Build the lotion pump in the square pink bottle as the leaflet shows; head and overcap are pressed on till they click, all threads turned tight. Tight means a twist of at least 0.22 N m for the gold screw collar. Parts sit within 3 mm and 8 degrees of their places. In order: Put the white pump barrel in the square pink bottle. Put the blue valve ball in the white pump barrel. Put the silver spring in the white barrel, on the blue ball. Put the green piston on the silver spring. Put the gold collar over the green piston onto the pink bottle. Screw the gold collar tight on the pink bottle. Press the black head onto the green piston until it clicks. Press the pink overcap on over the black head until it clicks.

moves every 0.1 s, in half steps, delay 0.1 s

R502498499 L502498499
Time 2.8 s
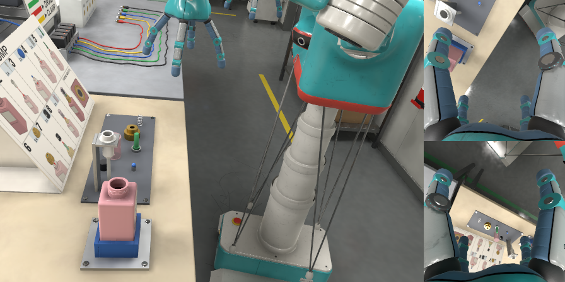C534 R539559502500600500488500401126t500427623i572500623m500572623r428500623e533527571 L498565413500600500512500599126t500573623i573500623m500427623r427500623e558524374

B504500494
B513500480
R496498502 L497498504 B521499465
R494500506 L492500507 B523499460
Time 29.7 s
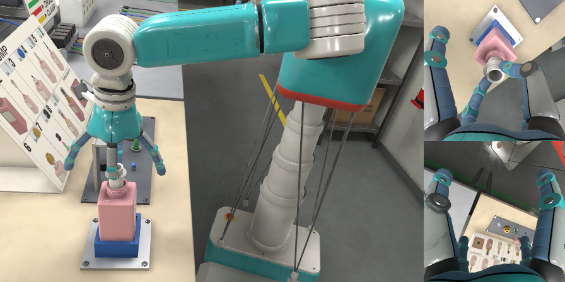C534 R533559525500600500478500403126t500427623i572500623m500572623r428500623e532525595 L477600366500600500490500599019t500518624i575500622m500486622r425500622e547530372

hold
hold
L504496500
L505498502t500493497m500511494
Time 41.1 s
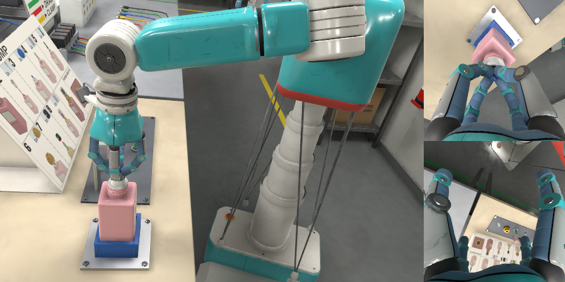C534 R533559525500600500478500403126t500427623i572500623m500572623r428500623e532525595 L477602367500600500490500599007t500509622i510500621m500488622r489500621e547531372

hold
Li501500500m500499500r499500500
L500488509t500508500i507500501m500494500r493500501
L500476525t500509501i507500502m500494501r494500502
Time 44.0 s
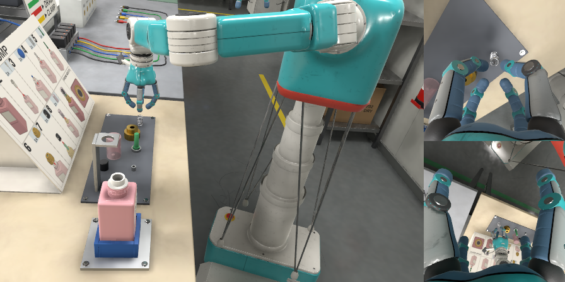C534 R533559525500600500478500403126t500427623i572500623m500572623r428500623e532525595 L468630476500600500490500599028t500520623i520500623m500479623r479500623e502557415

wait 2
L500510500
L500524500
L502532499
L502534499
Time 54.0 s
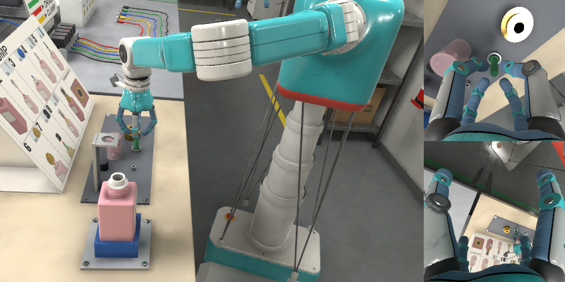C534 R533559525500600500478500403126t500427623i572500623m500572623r428500623e532525595 L471633444500600500491500600025t500519623i519500623m500481623r480500623e515552393

L502508499i495500500m500505500
Lt500495500i495500500m500505500r505500500
Lt500495500i495500500m500505500r505500500
Lt500495500i495500500m500505500r505500500
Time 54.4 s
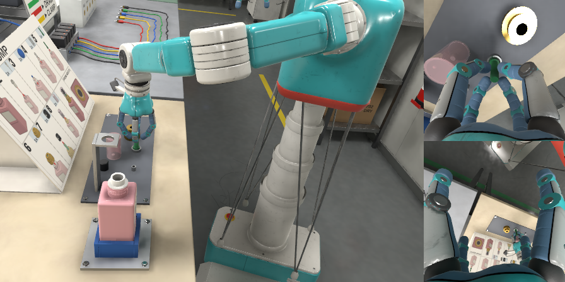C534 R533559525500600500478500403126t500427623i572500623m500572623r428500623e532525595 L471635444500600500491500600015t500514623i514500623m500486623r485500623e514554393

Lt500495500i495500500m500505500r505500500
Lt500495500i494500500m500506500r505500500
Lt500501500i494500500m500501500r505500500
Lt500498499i496500498m500505498r504500498
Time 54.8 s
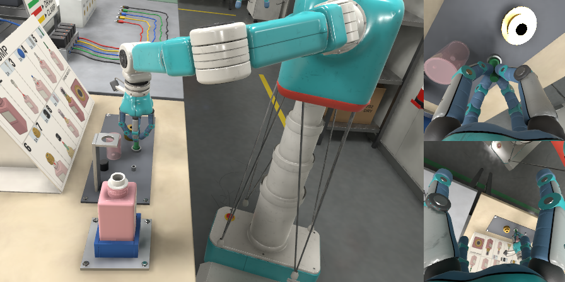C534 R533559525500600500478500403126t500427623i572500623m500572623r428500623e532525595 L471635444500600500491500600009t500511624i511500624m500488625r488500624e514554393

Lt500494496i492500494m500510494r509500494
Lt500490494i487500491m500515491r513500491
Lr514500492
Lr513500493
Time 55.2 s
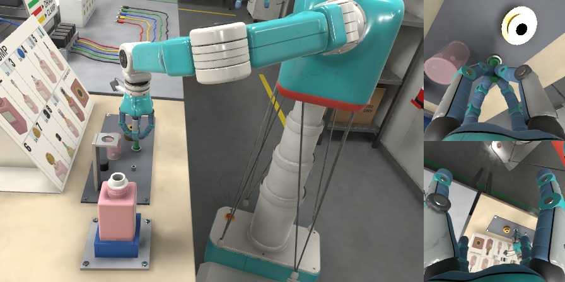C534 R533559525500600500478500403126t500427623i572500623m500572623r428500623e532525595 L471635444500600500491500600007t500510622i510500623m500489623r489500623e514554393

hold
Lt500492496
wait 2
L500474500
L502450495
L503424476
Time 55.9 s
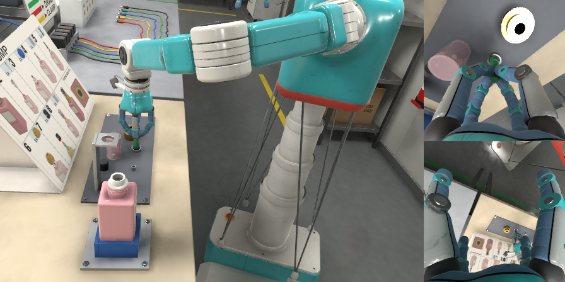C534 R532559525500600500478500403126t500427623i572500623m500572623r428500623e532525595 L471632444500600500491500600007t500510623i510500623m500490623r489500623e514553393

L505410454
L507408430
L508416414
L508424405
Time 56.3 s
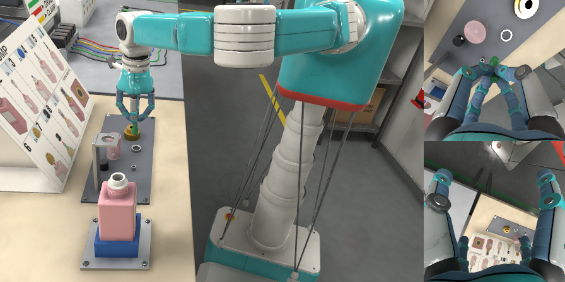C534 R533559525500600500478499403126t500427623i572500623m500572623r428500623e532525595 L472613432500600500491500600007t500510623i510500623m500490623r489500623e522543386

L509430399
L510436397
L510440392
L509444391
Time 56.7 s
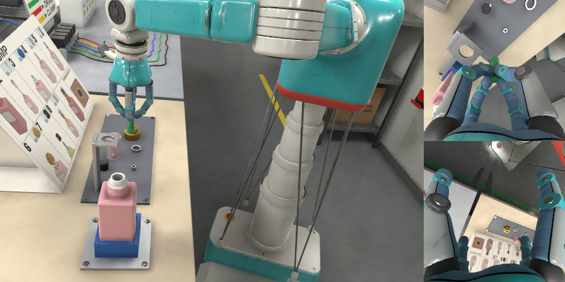C534 R533559525500600500478499403126t500427623i572500623m500572623r428500623e532525595 L474599409500600500491500600007t500510623i510500623m500490623r489500623e535534377

L509448391498500501500
L509452391
L510454388
L509464391
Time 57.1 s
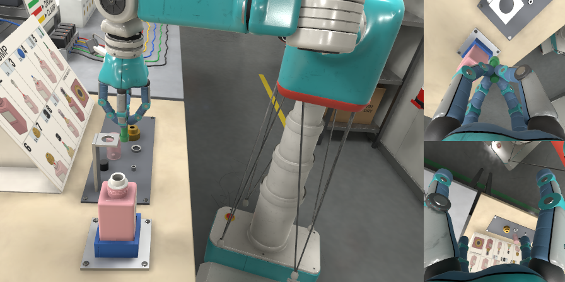C534 R533559525500600499478499403126t500427623i572500623m500572623r428500623e532525595 L476588385500600500491500600007t500510623i510500623m500490623r489500623e546529373

L508478402
L506502435
L503522471
L501518493
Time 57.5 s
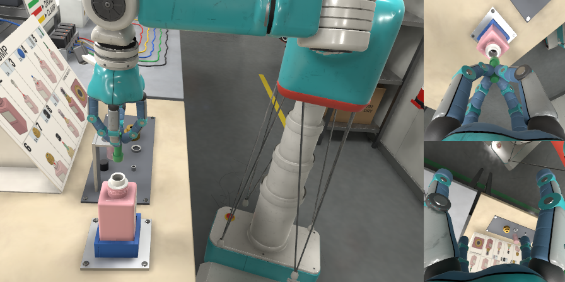C534 R533559525500600500478500403126t500427623i572500623m500572623r428500623e532525595 L477586367500600500491500600007t500510623i510500623m500490623r489500623e549528372

hold
hold
hold
L503516501499500498500
L503532501
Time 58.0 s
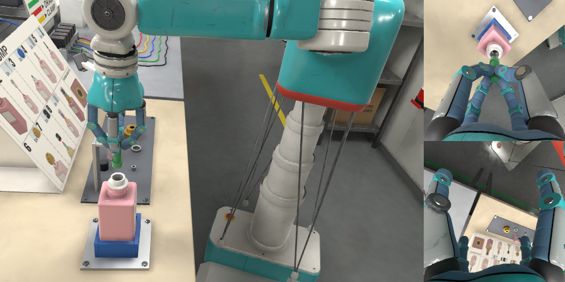C534 R533559525500600500478500403126t500427623i572500623m500572623r428500623e532525595 L477587367500600500491500600007t500510623i510500623m500490623r489500623e549528372

L502532499499500498500
L502526499
L502524499
L503522501
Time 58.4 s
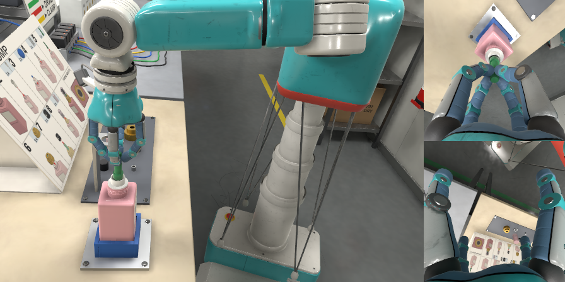C534 R533559525500600500478500403126t500427623i572500623m500572623r428500623e532525595 L477594367501600499491501600007t500510623i509500623m500490623r489500623e548530372

L502518499
Li489501494m499514493r513501493
L502506499i489501494m499514493r513501493
Li489501494m499514492r513501493
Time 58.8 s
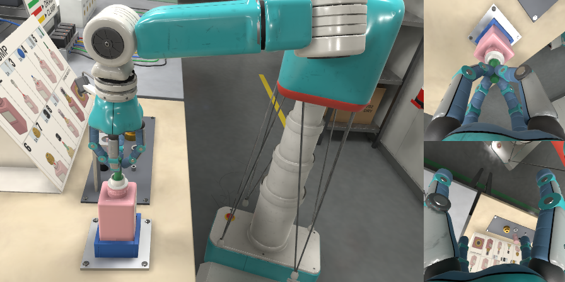C534 R533559525500600499478499403126t500427623i572500623m500572623r428500623e532525595 L477597367501600499491501600007t500510623i509500622m500490623r489500623e548530372

L502504499500498500500t500490494i486501492m499516490r515501491
L502504499500482500500t500488493i483501490m499519488r519501489
L502504499500460500500i483501490m499520488r519501489
L502504499500434500500i483501489m499520487r519501488
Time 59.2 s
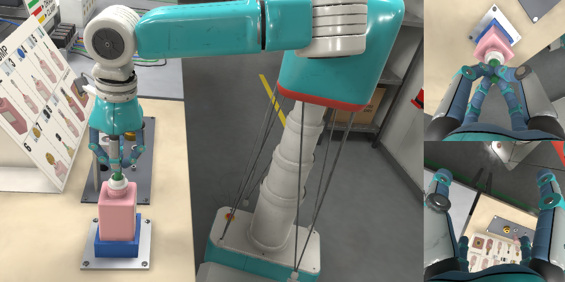C534 R533559525500600499478499403126t500427623i572500623m500572623r428500623e532525595 L477597367501600499485501599006t500509622i509500622m500490623r489500622e548530372

L502504499502412499500i483501489m499520487r519501488
L502504499502404499500i483501489m499520487r519501488
L502504499501408497500i483501490m499520488r519501488
L502504499500430500500i483501490m499520488r519501488e496494502
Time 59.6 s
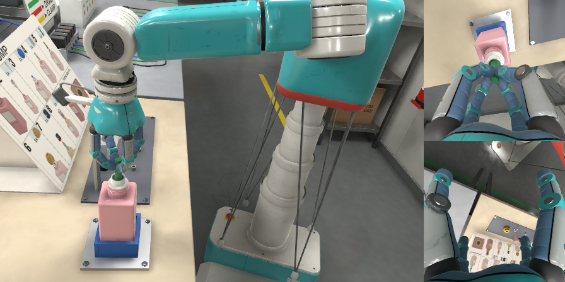C534 R533559525500600499478499403126t500427623i572500623m500572623r428500623e532525595 L477597367501600500432501573006t500509622i509500622m500490623r489500622e548531372

L501504502500452500500i483501490m498520488r519501488
L501502502500474500500i483501490m498520488r519501489
Li483501490m498520488r519501489
Li483501489m498520487r519501488
